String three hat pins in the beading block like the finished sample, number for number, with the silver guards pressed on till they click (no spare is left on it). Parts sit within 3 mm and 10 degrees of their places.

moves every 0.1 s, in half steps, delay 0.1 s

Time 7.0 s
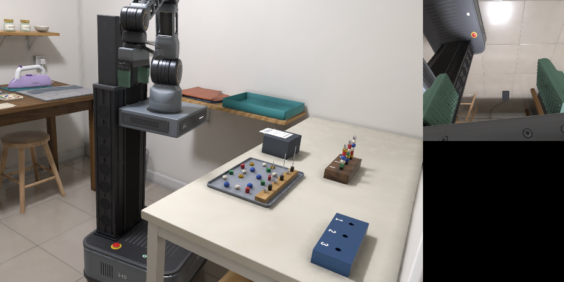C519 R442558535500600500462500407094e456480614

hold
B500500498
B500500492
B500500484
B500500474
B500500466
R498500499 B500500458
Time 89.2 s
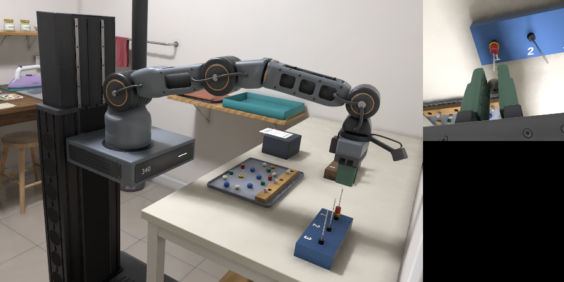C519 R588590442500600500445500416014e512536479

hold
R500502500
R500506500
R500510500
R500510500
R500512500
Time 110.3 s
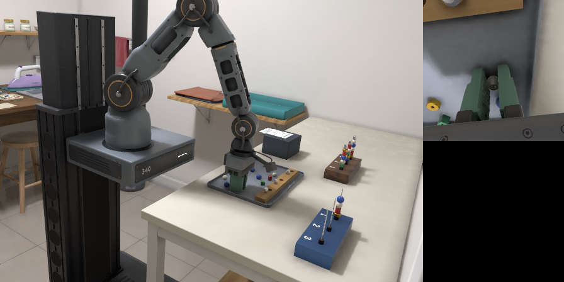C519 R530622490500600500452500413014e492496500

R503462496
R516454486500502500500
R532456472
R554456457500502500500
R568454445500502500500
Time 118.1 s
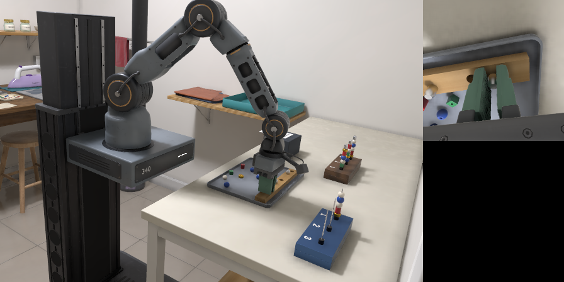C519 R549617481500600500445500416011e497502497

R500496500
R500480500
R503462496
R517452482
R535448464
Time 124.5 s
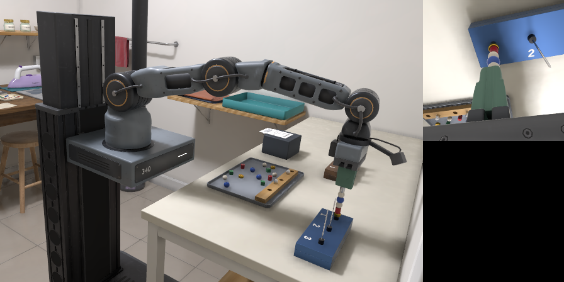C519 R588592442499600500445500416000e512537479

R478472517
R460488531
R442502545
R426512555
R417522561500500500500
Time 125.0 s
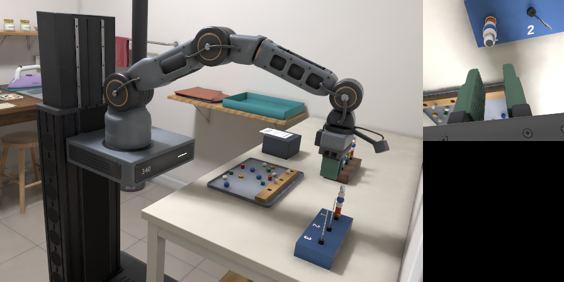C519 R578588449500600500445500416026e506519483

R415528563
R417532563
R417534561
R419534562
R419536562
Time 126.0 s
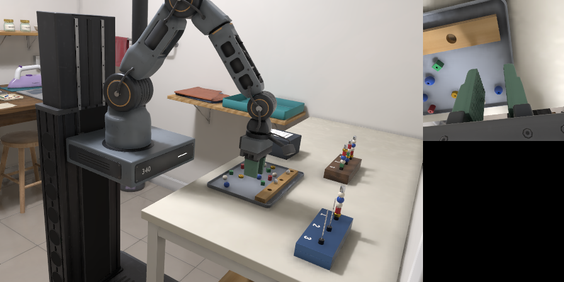C519 R537605481500600500445500416026e484492499

R430544553
R444542543
R460536529
R480522515
R493510505
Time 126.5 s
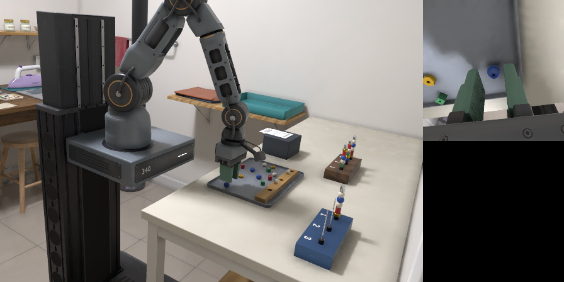C519 R522616492500600500445500416026e483490502

hold
hold
R500512500
R500524500
R500526500
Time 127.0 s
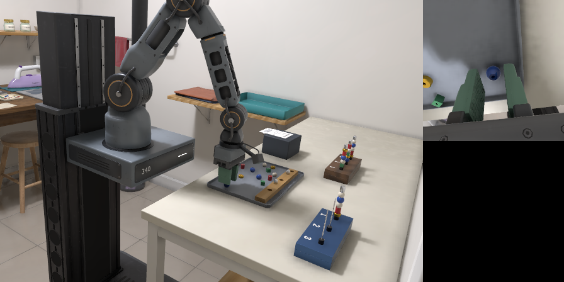C519 R522618493500600500445500416026e485491502

R500518500
R500510500
hold
hold
R500500500500500500485
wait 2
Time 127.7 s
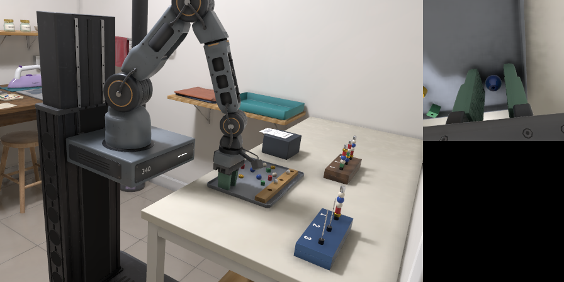C519 R522621493500600500445500416026e488494501

hold
hold
hold
R500498500500500500494
R500482500
R503464496
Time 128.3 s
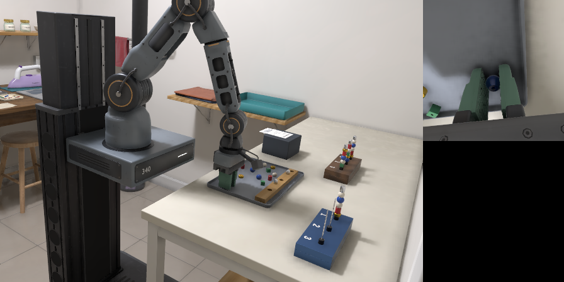C519 R522621493500600500445500416017e488494501

R512456483
R527458467
R545458450
R559458435
R566460426
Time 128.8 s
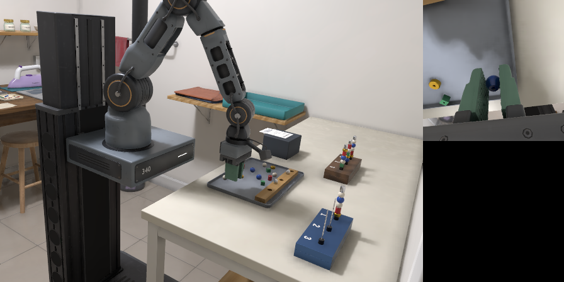C519 R527611486500600500445500416017e482490500

R569462423
R569462423
R569464423
R569466423
R569468423
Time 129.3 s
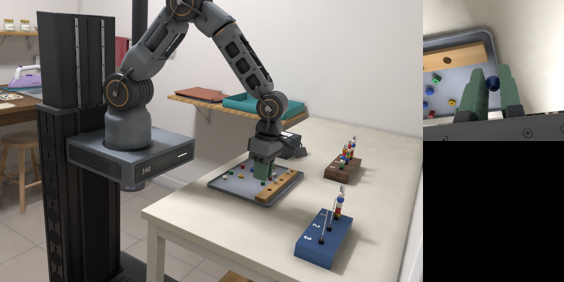C519 R545601467500600500445500416017e487495493

R571470423
R571470423
R571470421
R571472421
R571476423
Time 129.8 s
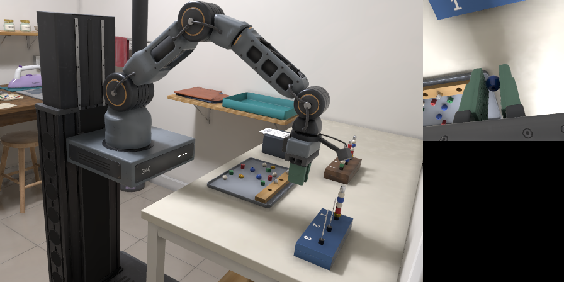C519 R563593446499600500445500416017e496506484

R568482426
R555492439
R538500455
R521502477
hold
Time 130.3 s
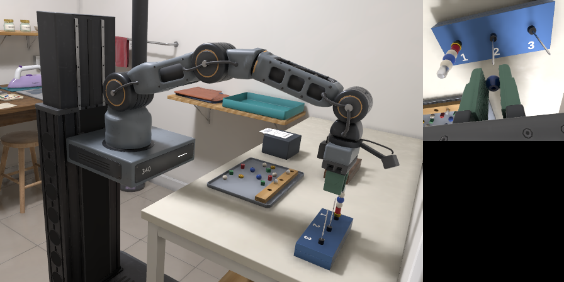C519 R577590429499600500445500416017e507530474

hold
hold
R500500500
R500504500
R500510500
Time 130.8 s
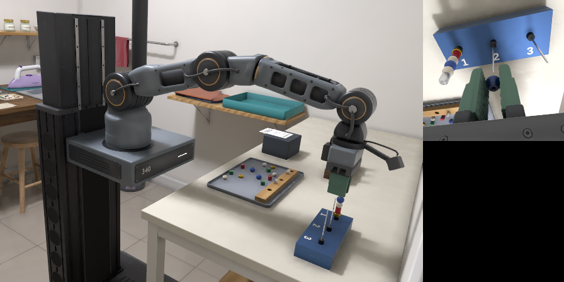C519 R579590428500600500445500416017e507532473

R500512500
R500512502
R500512502
R500512500
R500512500
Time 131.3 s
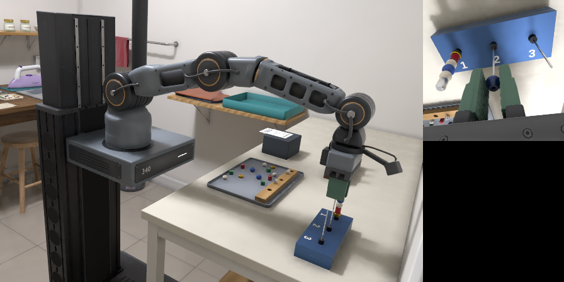C519 R579593428500600500445500416017e507533473

R500510500
hold
hold
hold
R500518500
R500536500
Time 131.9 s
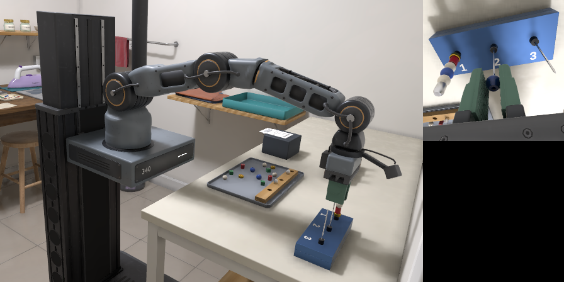C519 R579595428500600500445500416017e508533473

R500546500
R500544498
R500542498
R500540500500500500510
R500524500500500500509
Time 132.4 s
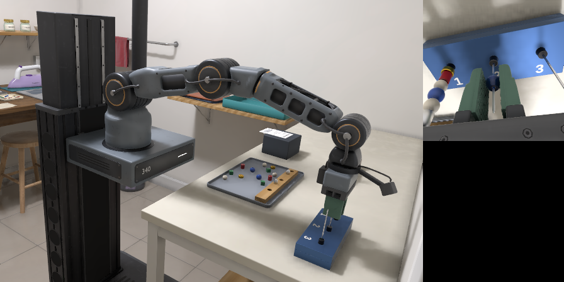C519 R579605428500600500445500416017e509537473

R500510500
hold
R500496500
R500476500
R500452500
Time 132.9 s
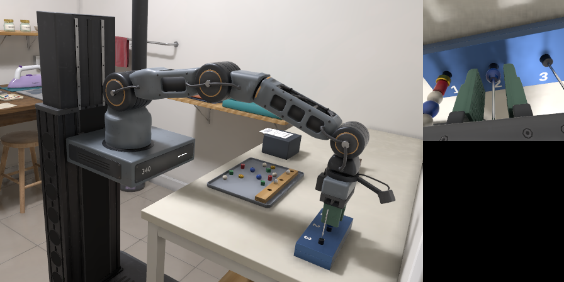C519 R579608428500600500445500416026e509539472

R500432500
R498426502
R492438513
R484460528
R473482553
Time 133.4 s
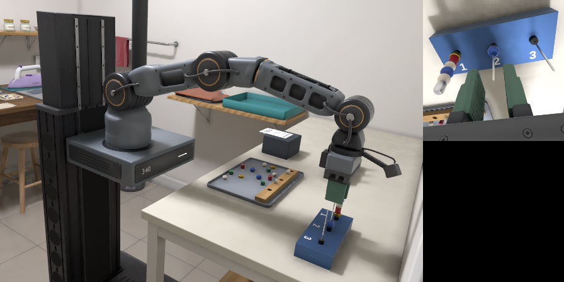C519 R578593429500600500445500416026e507531474

R460498575
R451510590
R449516594
R447522594
R447524596
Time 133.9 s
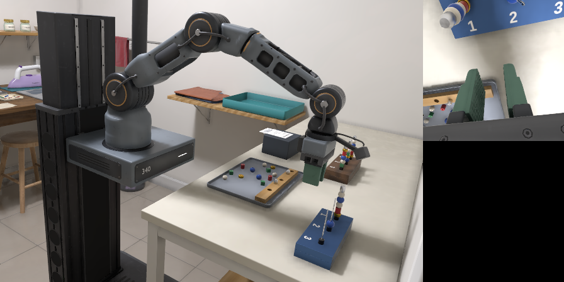C519 R568592448500600500445500416026e499509484

R447528596
R449528594
R449530592
R449530592
R449530592
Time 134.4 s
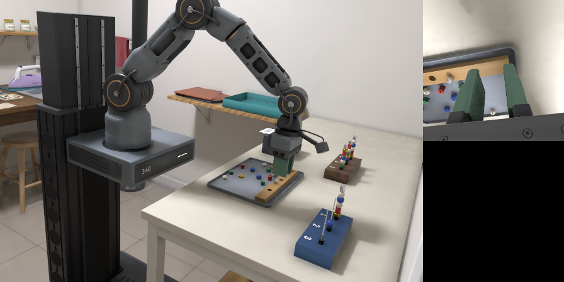C519 R555599473500600500445500416026e492497496

R451532592
R451534592
R451536590
R452538588
R455538581
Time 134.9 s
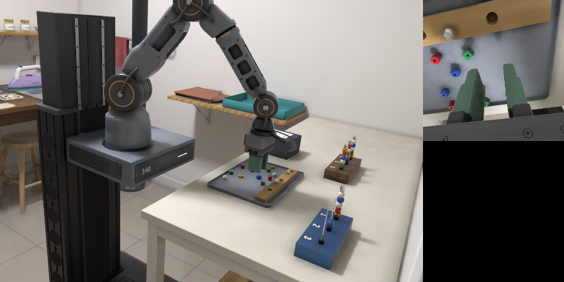C519 R542608497500600500445500416026e488493506

R465536564
R476532543
R489520523
hold
hold
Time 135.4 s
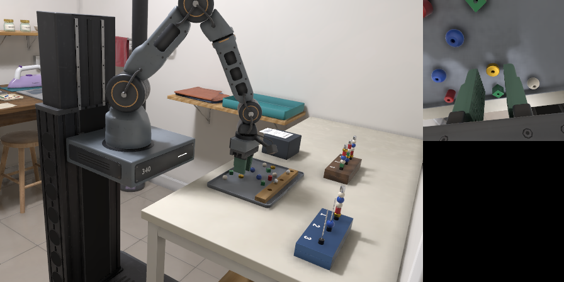C519 R534616512500600500445500416026e490494512

hold
hold
R500514498
R500526498
R500526500
R500516500
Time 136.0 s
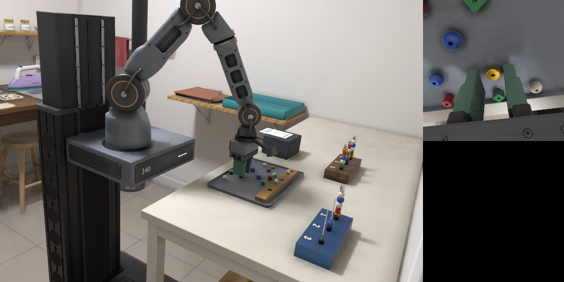C519 R534619512500600500445500416026e492495512

R500510500
hold
hold
R500500500500500500485
hold
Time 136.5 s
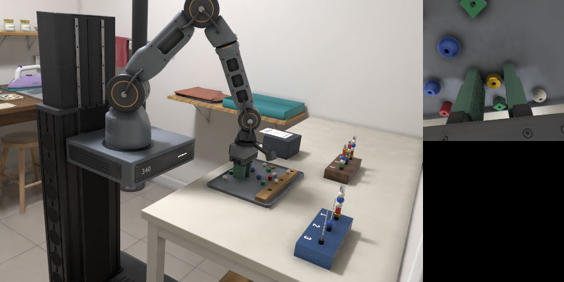C519 R534621512500600500445500416026e494497512

hold
hold
hold
hold
R500496500500500500494
R498480500500500500504
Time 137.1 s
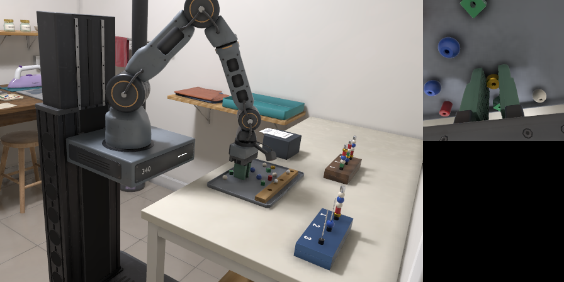C519 R535622512500600500445500416015e494497512

R501464496
R508458483
R519462464
R532462442
R540460425
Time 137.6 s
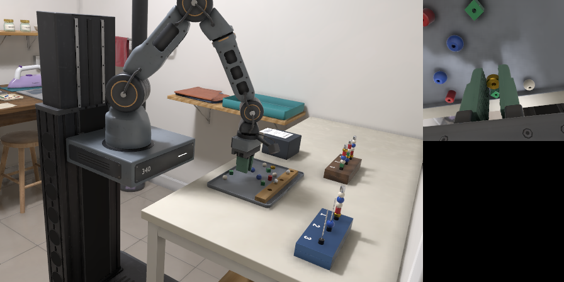C519 R536614508500600500445500416015e489493510

R546462415
R548464412
R549466410
R547466409
R546470411
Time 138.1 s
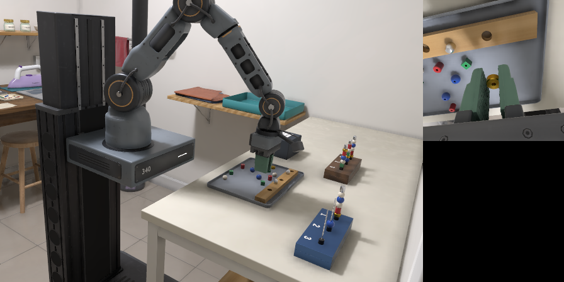C519 R548604487500600501445500416015e489494501

R549470410
R550470410
R550470410
R549472410
R549474408
